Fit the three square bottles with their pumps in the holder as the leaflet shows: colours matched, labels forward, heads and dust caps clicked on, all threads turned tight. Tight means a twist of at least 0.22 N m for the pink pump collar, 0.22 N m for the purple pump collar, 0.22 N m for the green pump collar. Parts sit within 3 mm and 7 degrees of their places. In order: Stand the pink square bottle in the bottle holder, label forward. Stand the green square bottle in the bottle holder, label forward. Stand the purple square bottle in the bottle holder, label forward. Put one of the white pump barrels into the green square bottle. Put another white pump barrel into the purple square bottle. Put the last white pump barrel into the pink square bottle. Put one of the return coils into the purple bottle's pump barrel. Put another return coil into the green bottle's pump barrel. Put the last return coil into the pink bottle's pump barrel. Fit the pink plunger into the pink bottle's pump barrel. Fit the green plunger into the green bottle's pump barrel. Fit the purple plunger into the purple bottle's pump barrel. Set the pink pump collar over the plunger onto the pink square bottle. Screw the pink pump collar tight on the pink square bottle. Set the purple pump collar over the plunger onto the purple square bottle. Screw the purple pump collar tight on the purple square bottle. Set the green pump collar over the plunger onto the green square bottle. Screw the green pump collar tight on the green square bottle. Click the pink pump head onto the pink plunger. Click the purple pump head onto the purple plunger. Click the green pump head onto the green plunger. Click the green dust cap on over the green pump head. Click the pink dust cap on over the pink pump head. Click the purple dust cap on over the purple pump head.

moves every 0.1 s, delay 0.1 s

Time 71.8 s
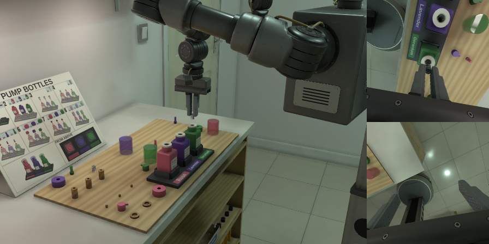C521 R574576648500600500563500578110e634494654 L506609551500600500408500540011e480514502

L500511500
L500512500
L500508500
L500505500
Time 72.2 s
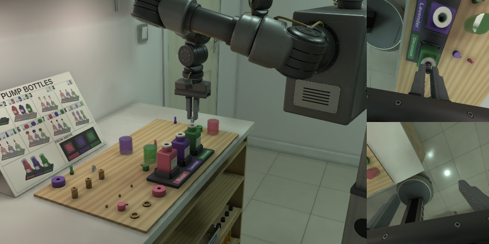C521 R574576648500600500563500578110e634494654 L506612551500600500408500540011e480517502

L501506500
L501507500
L500507500
L500507499
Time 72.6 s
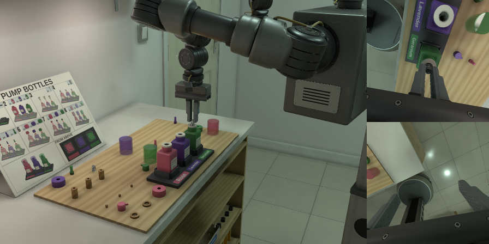C521 R574576648500600500563500578110e634494654 L506615551500600500408500540011e479519503

L500507499
L500505500
hold
L500500500
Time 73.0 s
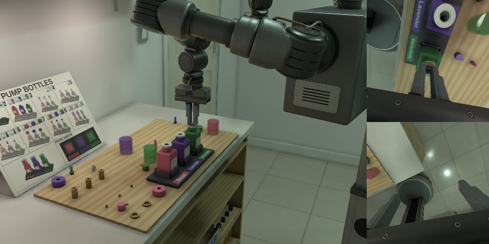C521 R574576648500600500563500578110e634494654 L506617551500600500408500540011e479520503

hold
hold
L500500500500500500510
L500500500500500500507
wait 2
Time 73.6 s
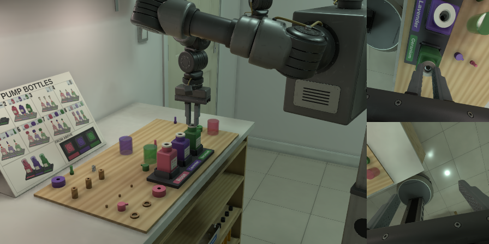C521 R574576648500600500563500578110e634494654 L506617551500600500408500540021e479520503

hold
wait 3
L499494499
L497489498500500500508
L489488496
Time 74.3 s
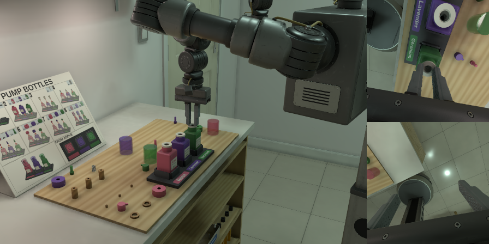C521 R574576648500600500563500578110e634494654 L506616550500600500408500540018e479519503

L480492493
L467498488
L456502485e491500471
L448507482e490503468
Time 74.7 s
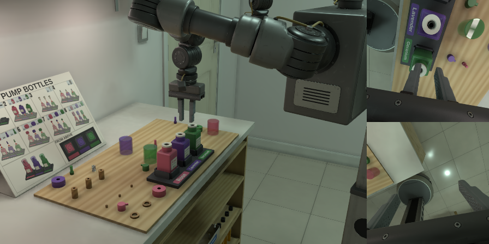C521 R575576648500600500563500578110e634494654 L497613547500600500408500540026e477518494

L444509480e491506469
L443513479e491510471
L442518479e493512477
L442522480
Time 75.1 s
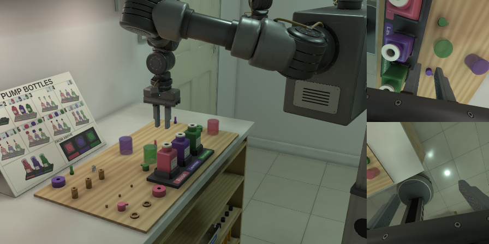C521 R574576648500600500563500578110e634494654 L476617538501600500408501540026e474521483

L441525480
L442525481
L442525480e496525495
L443523480e497526499
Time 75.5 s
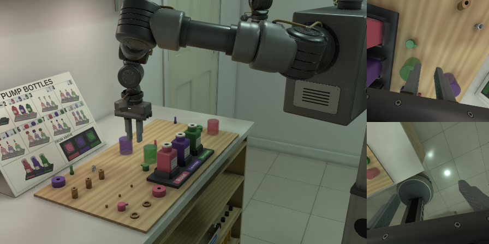C521 R574576648500600500563500578110e634494654 L454627530501600500408501540026e472529479

L444522480e497530502
L451518484
L459515487
L472510492
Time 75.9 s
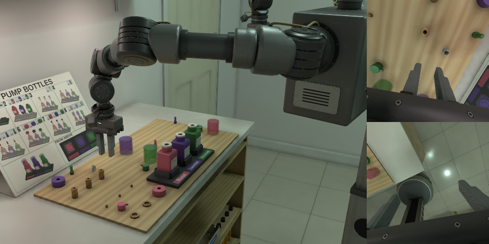C521 R574576648500600500563500578110e634494654 L434634522501600500408501540026e472539482

L482505495
L492502498
hold
hold
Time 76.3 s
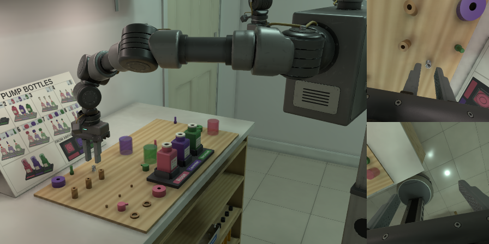C521 R574576648500600500563500578110e634494654 L427637519500600500408501540026e472541485

L500500500
hold
L500502500
L501507500
L501511500
L501512500
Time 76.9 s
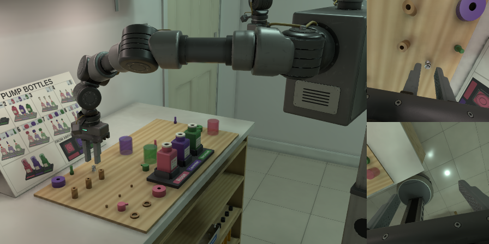C521 R574576648500600500563500578110e634494654 L427638519500600500408500540026e472543485

L500510500
L500508500
L500505500
hold
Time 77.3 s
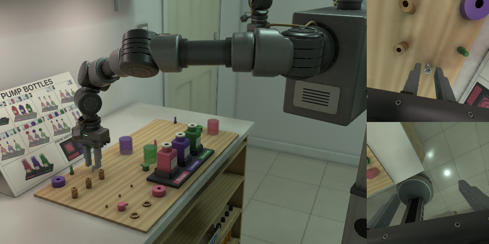C521 R574576648500600500563500578110e634494654 L427642519500600500408500540026e472545486

hold
L500500500501500500474
hold
hold
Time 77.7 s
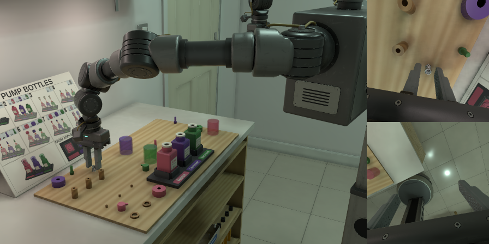C521 R574576648500600500563500578110e634494654 L427642519500600500408500540022e472545485

hold
hold
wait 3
L500498500
L500496500
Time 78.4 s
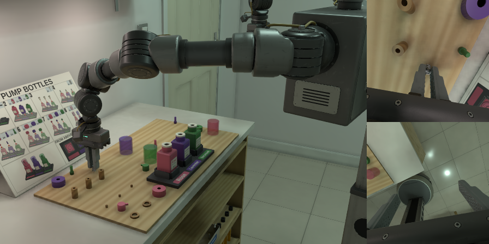C521 R574576648500600500563500578110e634494654 L427642519500600501408500540011e472545485

L501491500
L503488499
L510483498
L521479496
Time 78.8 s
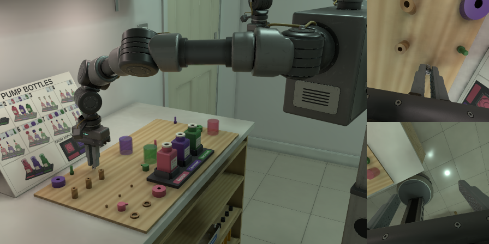C521 R574576648500600500563500578110e634494654 L428639519500600501408500540011e472542483

L537474492
L550471490
L558468488
L561467488
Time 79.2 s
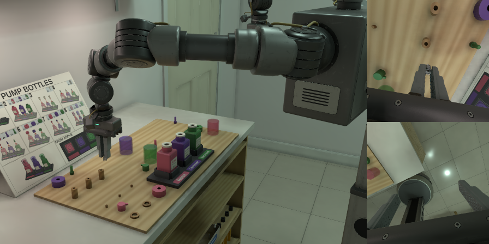C521 R574576648500600500563500578110e634494654 L443629517499600501408499540010e472533466

L563467488
L562469488e505476478
L562473488e505475483
L560476488e505477489
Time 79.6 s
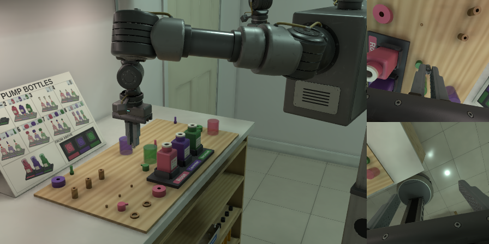C521 R574576648500600500563500578110e634494654 L466617513499600501408499540010e474525456

L551482489e504486494
L539485492e503486497
L524491495e503486501
L512495498e503487503
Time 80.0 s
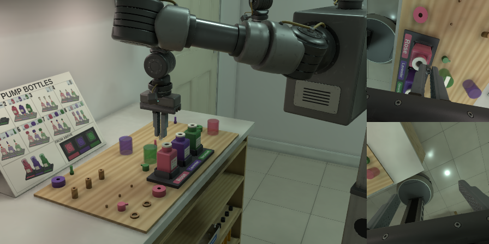C521 R574576648500600500563500578110e634494654 L485610510499600501408499540010e475519454

hold
hold
hold
L500505500
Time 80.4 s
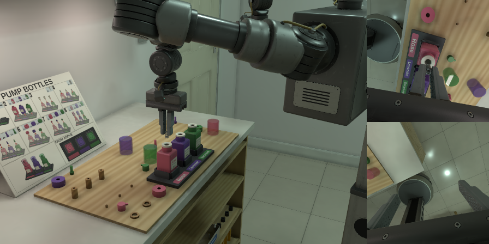C521 R574576648500600500563500578110e634494654 L486609510500600501408500540010e476517455

L500510500
L500511500
L500508500
L500506500
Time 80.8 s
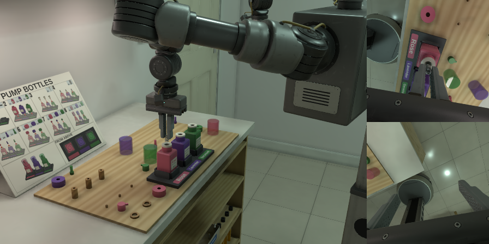C521 R574576648500600500563500578110e634494654 L486612510500600500408500540010e475519455

L500506500
L500507500
L500507500
L500507500
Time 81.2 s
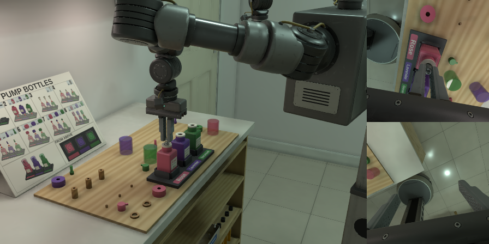C521 R574576648500600500563500578110e634494654 L486615510500600501408500540010e474521456

L500506500
L500504500
hold
hold
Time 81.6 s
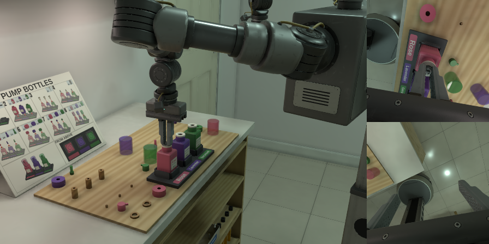C521 R574576648500600500563500578110e634494654 L486617510500600501408500540010e474522456

L501500500500500500510
L501500500500500500507
hold
hold
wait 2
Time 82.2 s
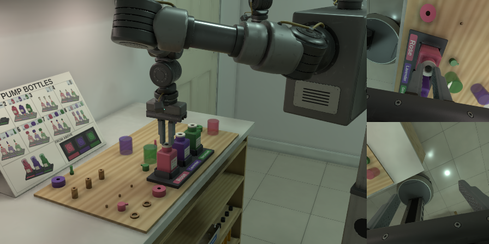C521 R574576648500600500563500578110e634494654 L486617510500600501408500540017e474522456

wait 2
L500498500
L499496501500500500506
L499493506
L497492513
L496492525
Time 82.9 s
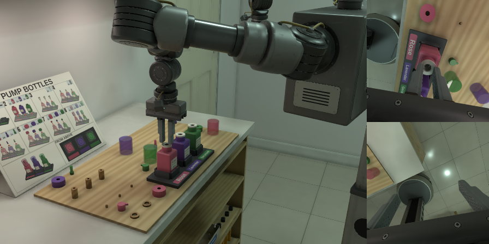C521 R574576648500600500563500578110e634494654 L486615512500600501408500540024e474521458

L493496535
L491503547e500497547
L489511556
L488519562
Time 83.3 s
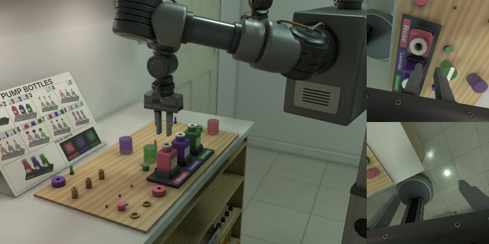C521 R574576648500600500563500578110e634494654 L482615526500600500408500540023e473520474

L488526565
L487530564
L488532560
L490529549e515522550
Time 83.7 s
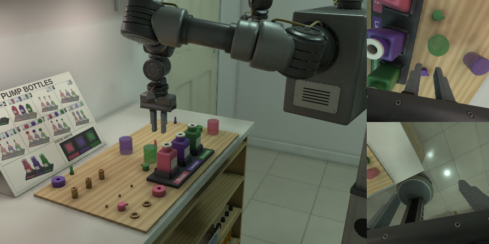C521 R574576648500600500563500578110e634494654 L477624550501600500408501540023e476529498

L492525539500500501500e515518541
L494517526
L497512516
L498505507
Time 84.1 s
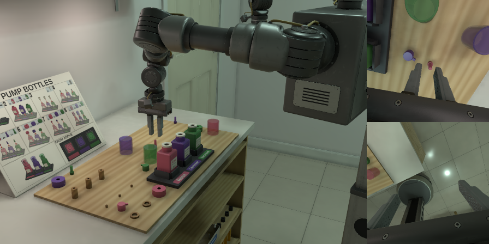C521 R574576648500600500563500578110e634494654 L473633564501600499408501540023e480535511

hold
hold
hold
hold
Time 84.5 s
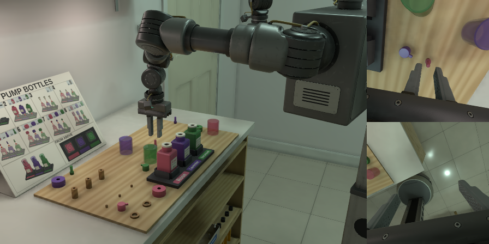C521 R574576648500600500563500578110e634494654 L473634565500600500408500540023e480535512

L500504500
L500509500
L500514499
L499515500
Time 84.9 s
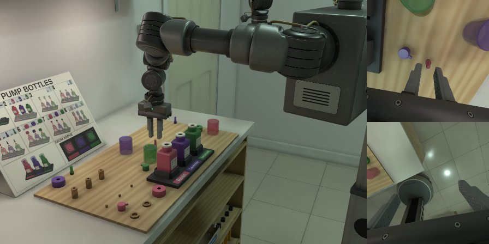C521 R574576648500600500563500578110e634494654 L473637565500600500408500540023e481537512

L499511500
L500508500
hold
hold
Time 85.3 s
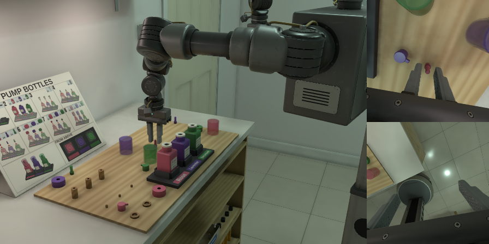C521 R574576648500600500563500578110e634494654 L473641565500600500408500540023e481540513

hold
L500500500500500500476
hold
hold
hold
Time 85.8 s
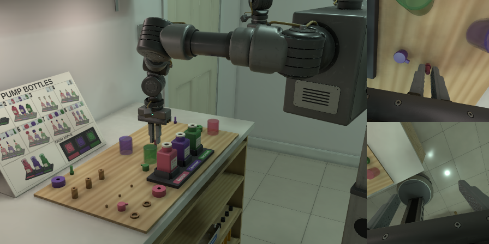C521 R574576648500600500563500578110e634494654 L473641565500600500408500540007e481540513

hold
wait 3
L500493500
L501485499
L501469494
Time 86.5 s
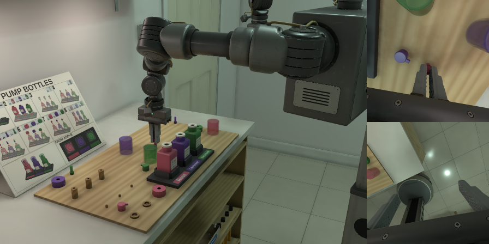C521 R574576648500600500563500578110e634494654 L473638565500600500408500540007e481538512

L503458486e493467481
L504446475
L507442464
L510447452
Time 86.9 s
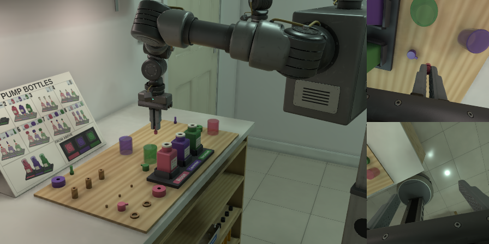C521 R574576648500600500563500578110e634494654 L475620557500600501408499540007e478524501

L511457442
L513474436e490480437
L513486434e493488439
L513496436e495496442
